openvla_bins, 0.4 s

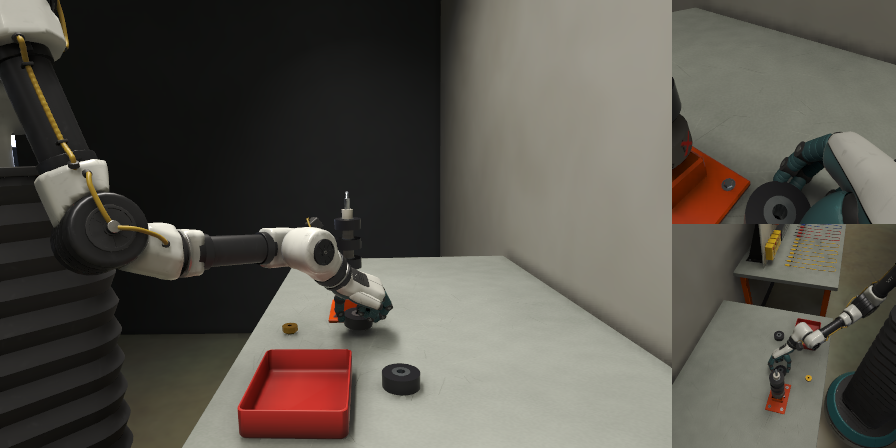R 46 182 885, -6 79 61, 99 -5 16, 51, tips 15 12 125, 24 78 125, 6 79 125, -10 42 56, -21 41 51. Base. Camera 344, -3 -99 -14

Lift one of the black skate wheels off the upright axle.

128 136 129 128 128 128 132 127 115 129 128 134 129 128 136 130 128 128 128 128 127 128 128 128 128
